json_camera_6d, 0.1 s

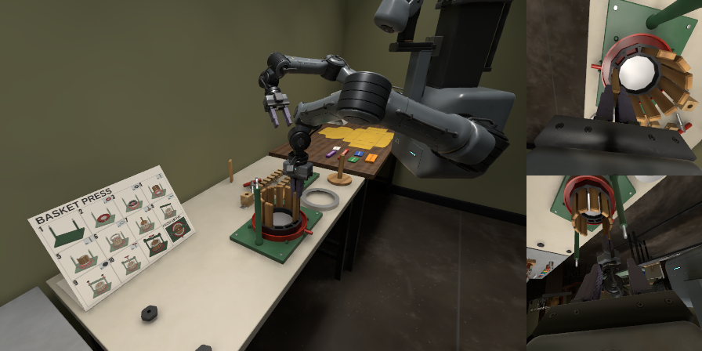R 78 -210 1056, 26 92 -29, 93 -17 31, 46. L 122 65 960, 2 90 44, -83 -23 51, 11. Base. Camera 664, -2 -90 -44
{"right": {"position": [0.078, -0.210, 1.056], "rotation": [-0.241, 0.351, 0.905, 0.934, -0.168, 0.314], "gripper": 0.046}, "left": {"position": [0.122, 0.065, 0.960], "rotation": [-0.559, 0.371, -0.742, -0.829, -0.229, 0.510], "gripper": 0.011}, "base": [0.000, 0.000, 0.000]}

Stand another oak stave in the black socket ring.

{"right": {"position": [0.078, -0.210, 1.056], "rotation": [-0.241, 0.351, 0.905, 0.934, -0.168, 0.314], "gripper": 0.046}, "left": {"position": [0.123, 0.076, 0.965], "rotation": [-0.559, 0.378, -0.738, -0.829, -0.232, 0.509], "gripper": 0.000}, "base": [0.000, 0.000, 0.000]}
